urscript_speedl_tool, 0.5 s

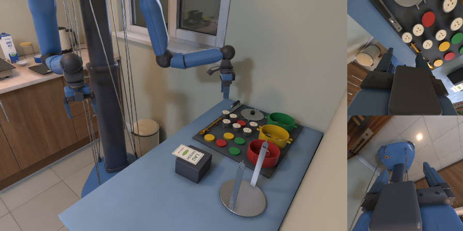R -382 525 842, 0 100 0, -90 0 -44, 94. L 296 552 1120, 9 100 0, -3 0 -100, 63. Base. Camera 716, 1 53 85, 100 -3 0

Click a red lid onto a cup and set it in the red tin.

speedl(in_tool([0.000, 0.000, 0.000, 0.00, 0.00, 0.00]), a=5) # right
rq_move(0) # right
speedl(in_tool([0.000, 0.000, 0.000, 0.00, 0.00, 0.00]), a=5) # left
rq_move(84) # left
set_base([0.133, 0.146, -0.137])
